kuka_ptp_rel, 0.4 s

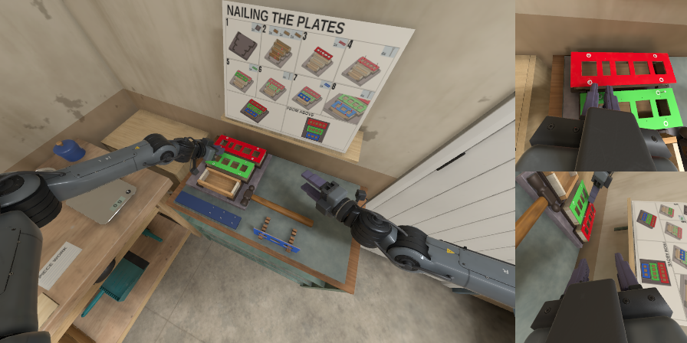R joints 92 62 -125 126 18 -19 -14, 520 -107 231, 70 67 -26, 19 18 96, 50. L joints 84 47 -107 81 -23 -5 94, 700 247 109, 63 -34 -70, -47 -88 0, 14. Torso joints 387. Base. Head 8 58. Camera 228 10 726, 53 7 -85, 14 -99 0

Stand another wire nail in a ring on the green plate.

R: PTP_REL {A1 0.59, A2 0.32, A3 0.15, A4 0.49, A5 -0.67, A6 -0.20, A7 0.44}
L: PTP_REL {A1 4.72, A2 5.34, A3 -1.66, A4 10.08, A5 -2.16, A6 -2.53, A7 2.02}
SET_torso({t1 -4.5})
